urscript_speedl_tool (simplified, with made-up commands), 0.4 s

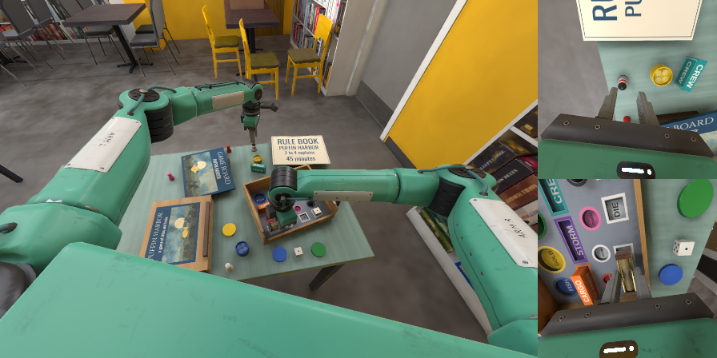R 38 597 291, 0 100 -1, 37 0 -93, 22. L -67 557 684, 0 100 -1, -16 -1 -99, 33. Base. Camera 646, 0 78 62, 100 0 0

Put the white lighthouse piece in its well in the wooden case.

right: speedl(in_tool([0.000, 0.000, 0.003, 0.01, 0.01, 0.01]), a=5)
right: rq_move(209)
left: speedl(in_tool([-0.012, -0.017, 0.045, 0.00, 0.00, -0.02]), a=5)
left: rq_move(177)
set_base([0.000, 0.000, 0.000])
